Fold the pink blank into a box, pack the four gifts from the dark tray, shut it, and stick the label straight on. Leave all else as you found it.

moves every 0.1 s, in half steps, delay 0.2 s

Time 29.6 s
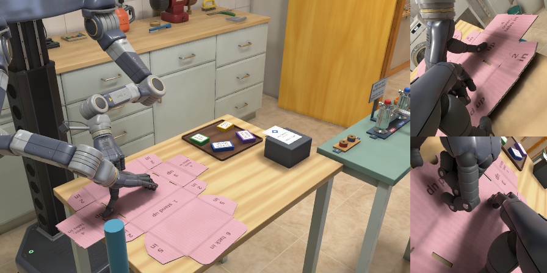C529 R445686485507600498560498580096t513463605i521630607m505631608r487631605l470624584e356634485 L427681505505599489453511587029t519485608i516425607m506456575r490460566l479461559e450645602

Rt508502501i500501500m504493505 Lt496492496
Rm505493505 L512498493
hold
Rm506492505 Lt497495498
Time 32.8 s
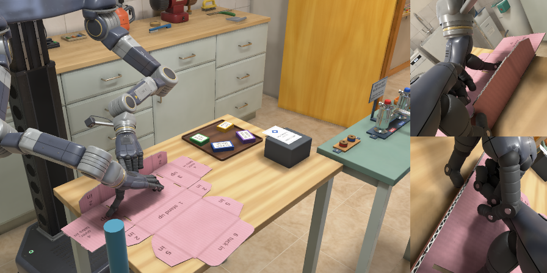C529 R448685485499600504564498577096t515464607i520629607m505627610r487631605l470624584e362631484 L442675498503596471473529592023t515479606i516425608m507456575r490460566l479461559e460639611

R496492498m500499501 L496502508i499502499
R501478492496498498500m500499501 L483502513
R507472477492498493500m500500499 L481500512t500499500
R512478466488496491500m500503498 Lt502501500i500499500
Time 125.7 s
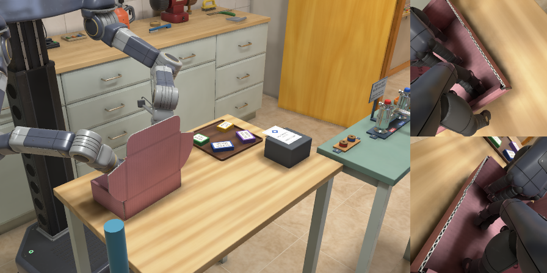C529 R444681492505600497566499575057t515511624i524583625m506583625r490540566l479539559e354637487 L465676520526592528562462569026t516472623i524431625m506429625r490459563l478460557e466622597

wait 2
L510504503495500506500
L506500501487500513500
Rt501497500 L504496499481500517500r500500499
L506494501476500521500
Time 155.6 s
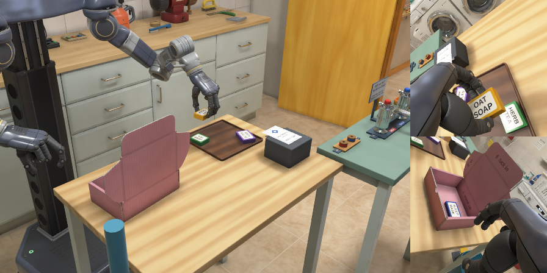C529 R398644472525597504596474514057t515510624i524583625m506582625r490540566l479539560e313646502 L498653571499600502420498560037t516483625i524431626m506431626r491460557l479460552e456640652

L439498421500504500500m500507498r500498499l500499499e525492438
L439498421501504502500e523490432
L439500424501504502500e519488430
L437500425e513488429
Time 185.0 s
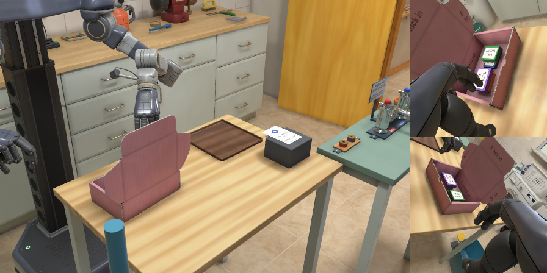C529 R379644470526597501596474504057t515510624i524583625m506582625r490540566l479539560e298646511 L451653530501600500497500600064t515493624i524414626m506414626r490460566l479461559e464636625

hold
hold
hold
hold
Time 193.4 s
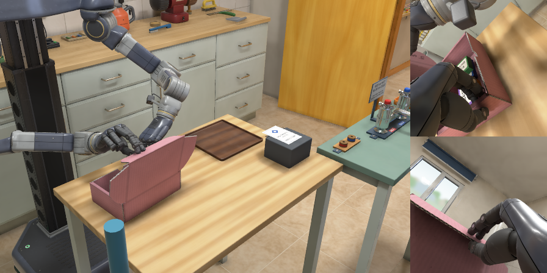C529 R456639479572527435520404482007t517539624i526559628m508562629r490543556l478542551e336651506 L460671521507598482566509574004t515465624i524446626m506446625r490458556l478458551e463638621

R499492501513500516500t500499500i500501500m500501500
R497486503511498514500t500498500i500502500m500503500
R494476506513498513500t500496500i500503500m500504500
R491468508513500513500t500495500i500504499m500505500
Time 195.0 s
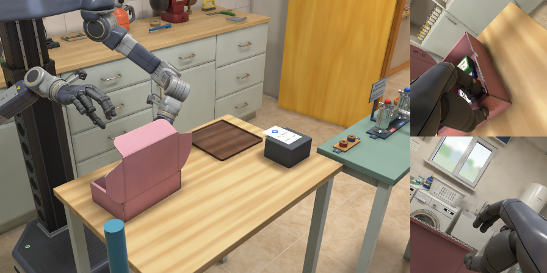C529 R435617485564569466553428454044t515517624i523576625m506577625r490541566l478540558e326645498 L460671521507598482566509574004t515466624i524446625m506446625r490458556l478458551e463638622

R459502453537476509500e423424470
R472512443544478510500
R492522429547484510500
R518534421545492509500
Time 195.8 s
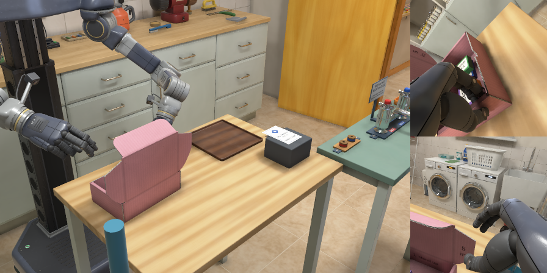C529 R430626457556578529573471438044t515517624i523576625m506577625r490540566l478539560e310621484 L460671521507598482566509574004t515466624i524446625m506446625r490458556l478458551e463638622

hold
hold
R497500506500500500500
hold
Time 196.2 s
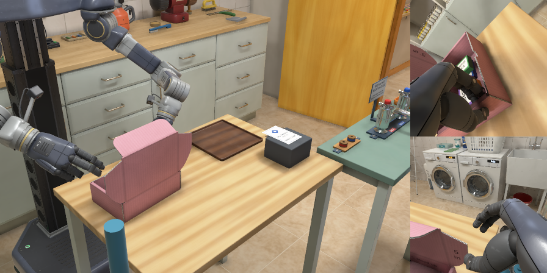C529 R434631450553575539573482434044t515517624i523576625m506577625r490540566l478539560e319619480 L460671521507598482566509574004t515466624i524446625m506446625r490458556l478458551e463638622

hold
hold
R499498501
R500498503 Li498510496m499509495r500499500
hold
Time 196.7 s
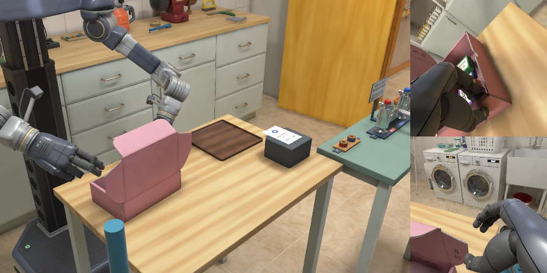C529 R434631450553575539573483434044t515517624i523576625m506577625r490540566l478539560e319619481 L460671521507598482566509574004t515466624i524446625m506446625r490458556l478458551e463638622

hold
R499500504 Lt502483494i497509497m499508496
Lt501492498i498504499m500504499
Lt500501500i500499500m501500500
R499498501 Lt500502500i500498500m500498500
Lt500502499i500497499m500497499
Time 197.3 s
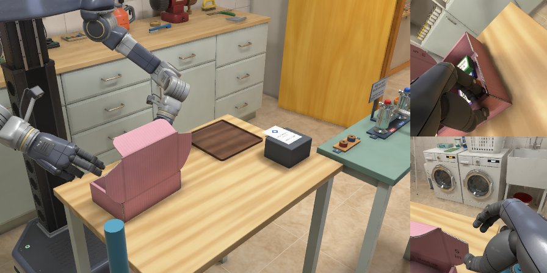C529 R434631451553575539573483434044t515517624i523576625m506577625r490540566l478539560e319619481 L460671521507598482566509574005t515466624i525446626m506446625r490457556l478458551e463638622

Lt500503500i500496500m500496500
Lt500509500i500487500m500489500r500501502l500501501
Lt500516501i500481500m500482501r500502506l501502505
Lt500511500r500501504l500501504
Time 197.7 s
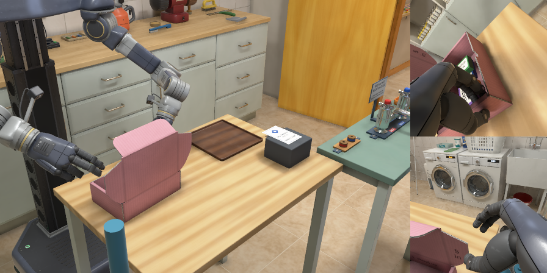C529 R434631451553575539573483434044t515517624i523576625m506577625r490540566l478539560e319619481 L460671521507598482566509574013t515470624i525442626m506441625r490457556l478458551e463638622

Li499491500m500491500r500503504l500501503
Lt500501500i499497500r500502504l500500502
hold
Ll500500502
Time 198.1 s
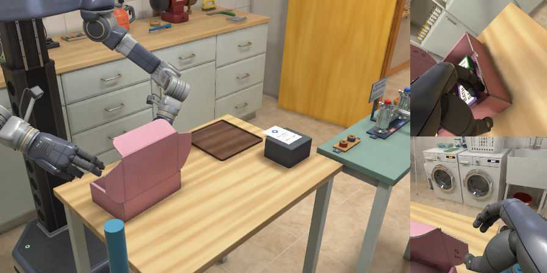C529 R434631451553575539573483434044t515517624i523576625m506577625r490540566l478539560e319619481 L460671521507598482566509574043t515482624i524424626m506425625r490460562l478460555e463638622

Lr500499501
Lr500499501l500500502
L500478503r500499501
L500450503501498501500
L508436514503486509500l501501501
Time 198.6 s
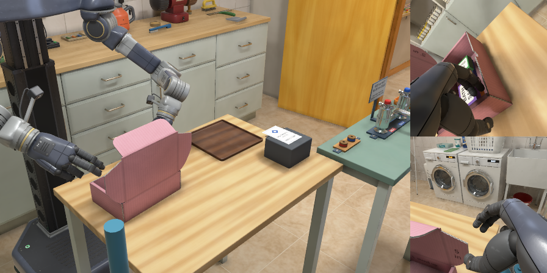C529 R434631451553575539573483434044t515517624i523576625m506577625r490540566l478539560e319619481 L460671521507598482566509574044t515483624i524424625m506424625r490460565l478460558e463638622

L521436527504468521500e511486523
L529440538505456531500e507492535
L534446543507450535500e501498538
L536450540505448537500e495502535
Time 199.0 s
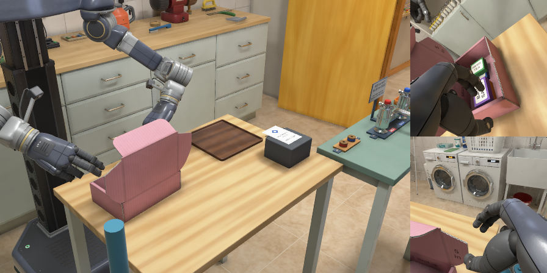C529 R434631451553575539573483434044t515517624i523576625m506577625r490540566l478539560e319619481 L463658525499599485552514584044t515483624i524424625m506424625r490460566l479461559e465634624

L536452534504448535500e494502531
L539456520501448535500e497500523
L542460503497448534500
L547464485494446531500
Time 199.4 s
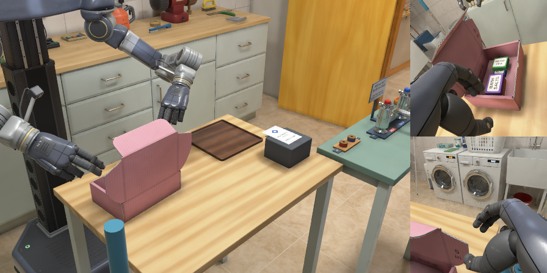C529 R434631451553575539573483434044t515517624i523576625m506577625r490540566l478539560e319619481 L470647533478596483511519598044t515483624i524424625m506424625r490460566l479461559e465634632

L548468469491446531500
L550470459488446528500
L548470455488446528500
L547470457488444528500e504496479
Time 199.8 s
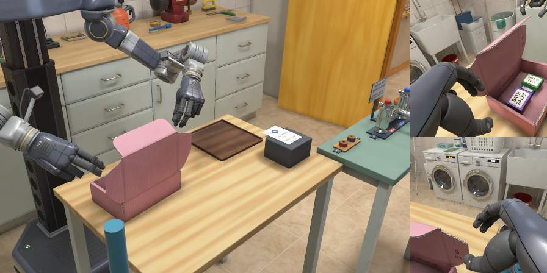C529 R434631451553575539573483434044t515517624i523576625m506577625r490540566l478539560e319619481 L481639527465588466466522592044t515483624i524424625m506424625r490460566l479461559e464635633

L547470457487444527500e506494477
L531478469490460518500
L511490489
hold
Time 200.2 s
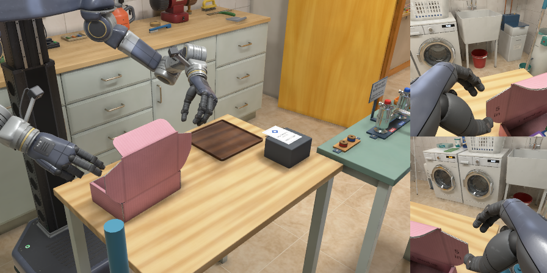C529 R434631451553575539573483434044t515517624i523576625m506577625r490540566l478539560e319619481 L491632517466577445429518568044t515483624i524424625m506424625r490460566l479461559e465635629

hold
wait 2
R510514510t500505500i500495500m500495500 L492514489t500495500i500505500m500505500
R520528517 L485528479
R524534519i500495500m500495500 L483534474t500495500i500505500m500505500
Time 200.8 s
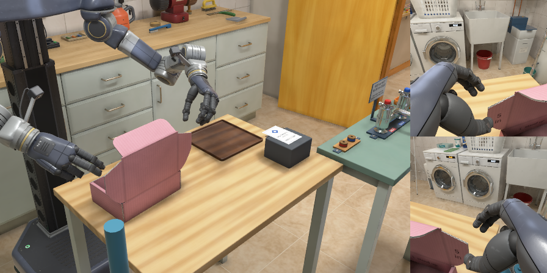C529 R434631451553575539573483434044t515517624i523576625m506577625r490540566l478539560e319619481 L492632516467576443427517566044t515483624i524424625m506424625r490460566l479461559e465635628

R524532519t500503500i500496500m500495500 L486532474t500496500i500505500m500505500
R524534519t500503500i500496500m500495500 L483532474t500496500i500505500m500505500
R521530519t500503500i500495500m500495500 L485530479t500496500i500505500m500505500
R511518511t500504500i500496500m500495500 L490518487t500496500i500506500m500505500
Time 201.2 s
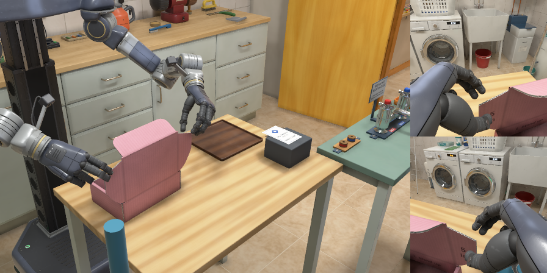C529 R439638454553575539573483434033t515522624i523570625m506570625r490540566l478539560e322623482 L489639510467576444427517566032t515477624i524430626m506430625r490460566l479461559e463638624

Rt500504500i500495500m500495500 Lt500496500i500506500m500505500
Rt500504500i500495500m500495500 L499498501t500495500i500506500m500505500
Rt500504500i500495500m500494500 Lt500495500i500506500m500505500
Rt500504500i500495500m500494500 Lt500495500i500506500m500505500
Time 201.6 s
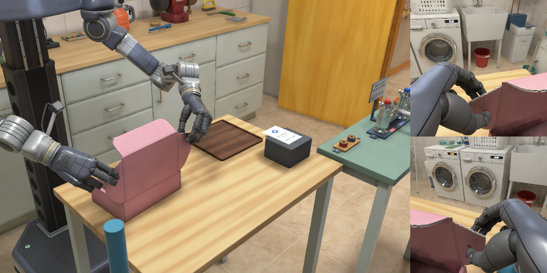C529 R442643456553575539573483434023t515526624i523565625m506564626r490540566l478539560e324625483 L487643507467576444427517566020t515472624i524437626m506437625r490460566l479461559e461639623

Rt499504500i500495500m500494500 Lt500495500i500506500m500505500
Rt499504500i500495500m500494500 Lt500495500i500506500m500505500
R499498501500504500500t500504500i500495500m500494500e499492496 L497498503500498500500t500495500i500505500m500505500
R494500506499516501500t500504500i500495500 L493500507500486500500t500495500m500505500
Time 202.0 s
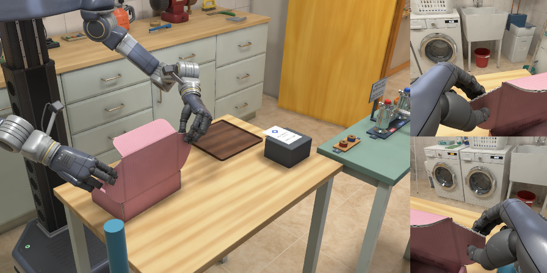C529 R442643456553575539573483434011t515531624i523558625m506557626r490540566l478539560e324625483 L487643507467576443427517566007t515466625i524444626m506443625r490460566l479461559e461639622

R490500513499528501500t500505500i500495500 L487500510500472500500t500496498i499504498m500501499e484518504
R489498517500534500500t500505500 L484498510500466500500t501489496i498508497m500503497r500500498l500499498
R490498515501534499500t500503499i500498499m500497498 L486500508500464500500t502482492i497510495m499507495r500500497
R491500517500534497500t501510496i499495497m499493496r500500498l501500498 L484500507499464499500t502481493i497510496m499509496l501500497
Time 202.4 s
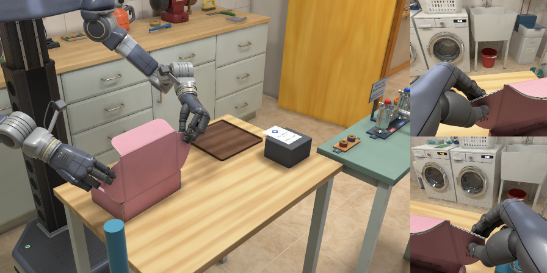C529 R441643457556576532566483427001t515536624i524552626m507552626r490540566l478539560e321624482 L486643508473576440420517557000t515463625i524448626m506448626r490460566l479461559e459642623

R491500517499536499500t503517493i498492496m499489494r500500497 L482500507499466499500t503482493m499510495r500500497l501500498
R491500520499536499500t503519493i498492497m498488494l501501497e514544526 L480498508497466500500r500500497l501500498
R491500523499534496500t504518493r500500497e520544528 L477500508496466499500l500500498
R491500525497534494500m499487493r500500497l501501498e525546531 L473502507496466496500r500500497l500500498
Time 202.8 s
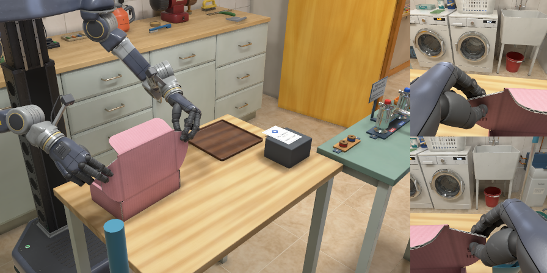C529 R439643459564575516544482412000t514537624i524550625m507552626r490540564l479539558e319630486 L484643509491575435408518534000t514461624i524449626m506447625r490460562l479461556e453648620

R493502527497536494500r500500497l500500498e532544530 L472502505496466496500
R497504531497534494500r500500497l500500498 L467502501494466497500m499511494r500499497l500499498
R500506540499532493500 L460504497494468497500
R502508545497532491500t506517494i497492496r500501497l500501498 L455506494493470496500
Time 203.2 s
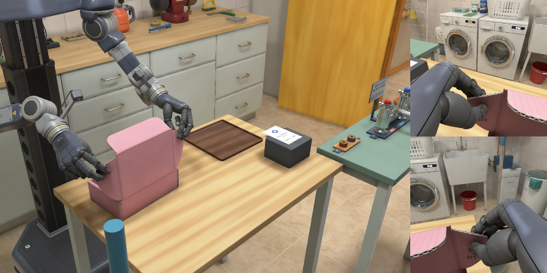C529 R437643462568573496518478404000t512538623i524550625m503552626r490540561l479540555e323640493 L481643511510573433402521508000t514461623i524449625m506446625r491460559l479460554e446652616

R504508550496528490500i496489495l500501498 L451508490492472494500t504484494i497513495r499499499l500499498e485500465
R509510550494520491500i496487494m502491495l500501498 L451510484489482491500i496514494m500508496r499499499e488500473
R515512547493510490500m502494497r500501499 L454510481490492490500
R514510534496502493500t499518492i497485494m500497498r500501499l500501499 L466508486m500504499r500499499
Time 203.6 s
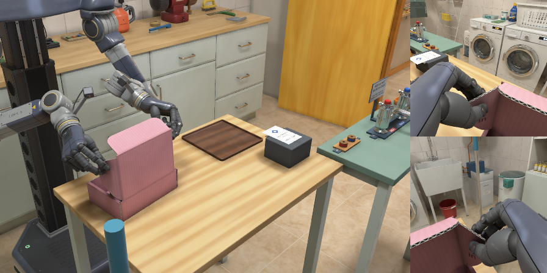C529 R436644469570568477493475403000t516538624i524554626m504547624r490541558l478541553e330648500 L474644512530569434405524482000t516460624i525446627m505449624r490459557l479459552e442654609

Rm499497499r500501499 L480506489
Rt495518493r500501499 L487506490t498484493m500503498
L489506491500506500500
Lt496484493m500503498
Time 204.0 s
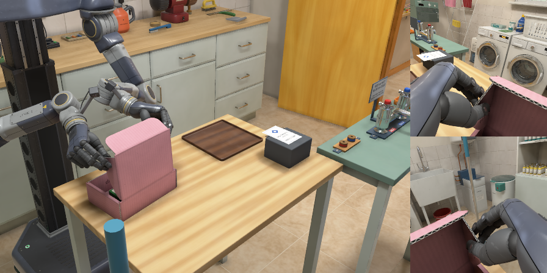C529 R437644473571563469484472405000t520538624i524557627m506547624r490542557l478542551e333650504 L470644510537564432407527474000t519460624i523442627m506451624r490458556l478459551e440654607

Rt494517493m499497499r499501500
R510504513t495513495i498487495m499498499r500501500 L492504491504508501500t496488496i498515495m500502499
R507502501504488507500t498504499i499495499m500499500r500500499 L503502494507512504500t499496499i500505499m500501500
R504500487507484510500t501499500i500501500m500501500r500499500e487482476 L517500500508516509500t500501500i500499500m500499500
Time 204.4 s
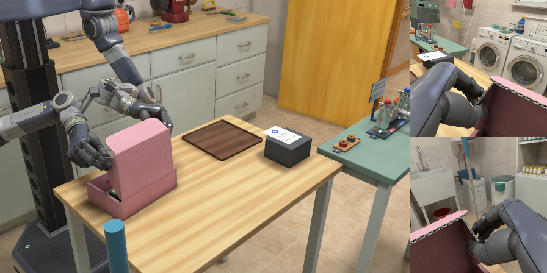C529 R437644473571563469484472405000t520538624i524558627m506547624r490542556l478542551e333650504 L470644510538563432407527474000t519460624i523442627m506450623r490457556l478459551e440655607

R500498477508482511500t500498500i500502500m501502500 L527498504510516510500t500502500i500498500m500498500
R495496472508484511500t500496500i500503500m501504500 L530494507511516509500t500503500i499497500m500496500
R483482474506486509500t500495500i499504500m501505500 L522480520508514506500t500505500i499495500m500496500
R470464484503486506500t498488500i499510499m501518500r500500503l501498502 L512466533506514503500t498513500i500487499m500485501r500500503l500500503
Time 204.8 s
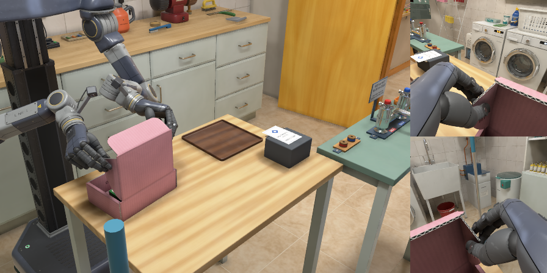C529 R437644470570568478493475403002t520536624i524559627m506548624r490542556l478542551e331647500 L473644511529568433404524483001t519461624i523441628m506449624r490457556l478459551e442654609

R460454494501486504500t497481500i500516498m499528499r500499504l500499502 L505456540504514501500t497520500i501482498m500478501r500501504l500501503
R459454495500484503500t496476500i500521498m499525500r500499507l501498505e462476481 L502454540503514500500t497525500i501480498m500475501r500502507l501502506e517492523
R472466488493476504500t497482500i500518499m499520501l500499504e451472481 L508466531504524496500t498519501i501485499m500480501r500501504l500501504
R486482483487464507500t498491500i500510500r500499504 L515480519506538489500t499511500r500500503l500500503
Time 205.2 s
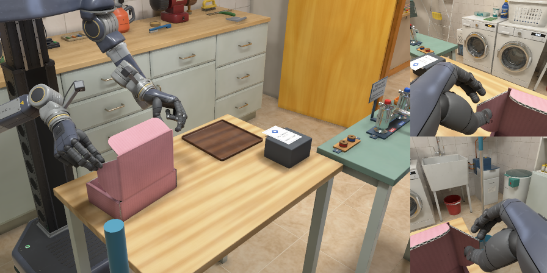C529 R432638467568572487504478403029t519524624i523569626m507567624r490541559l478541553e325644496 L476638516520572434403522494028t517474624i522428627m506434625r490458559l478459553e444653613

R496494479483454505500r500500502l500500502 L521492507507546482500r500500502l500500502
R500498477480448505500r500500502 L524500502507550479500r500501503
R503500477477448505500l501500502e447426466 L525502500507552479500r500500502e528478554
R504502476479450504500e455406457 L525502500507552479500r500500501l500500501
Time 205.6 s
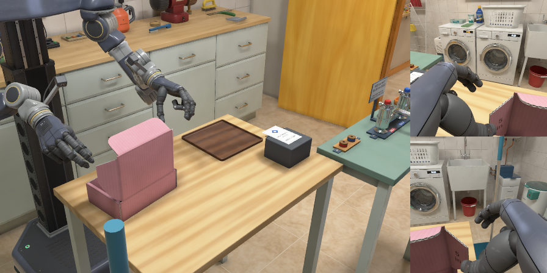C529 R428633463567574499530471409064t516507624i523587625m506586625r490540564l478539557e314637493 L479633520508574433406529520064t515493624i523413626m506414626r490459564l478460558e447652622

R503502477482454504500e473408462 L524502499507546482500r500500501
R503500480482460504500l500500501e495440474 L520500497506540483500
R504500482483464503500e510478487 L516500499504538484500l501501501
R510502485483462503500e530508493 L514504494506538483500
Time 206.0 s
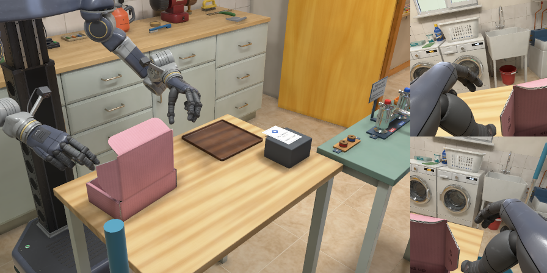C529 R429634459562578512562460433064t515507624i523587626m506586625r490540566l479539559e304619485 L484634520495578437426540555064t515493624i523413626m506414626r490460566l478460559e454646633

R514502489480458503500 L516504490506542480500
R525508497475454500500 L509508477502544476500
R541514507468454495500 L499512459499544470500
R556520520462456493500 L488518442496544465500
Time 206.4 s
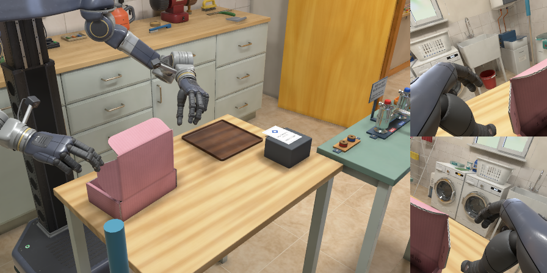C529 R430634455556581518579455459064t515507624i523587626m506586625r490540566l479539559e309619483 L487635519488582443452545575064t515493624i523413626m506414626r490460566l479461560e463635637

R566522527460458491500 L481522432493542459500
R552518525469470491500e559508498 L482518448492530469500
R523508512e525500497 L489508477496514487500
R501498504496498499500
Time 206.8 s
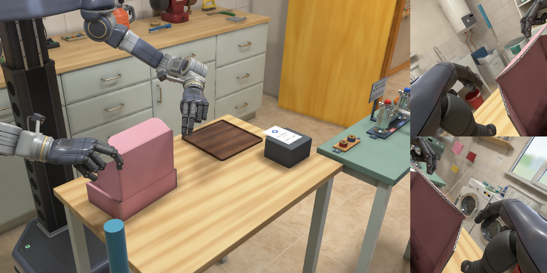C529 R442639458554583515584446500064t515507624i523587626m506586625r490540566l479539559e326625483 L486639507491583445491554584064t515493624i523413626m506414626r490460566l479461560e466632627

L496496504500500497500
hold
hold
hold
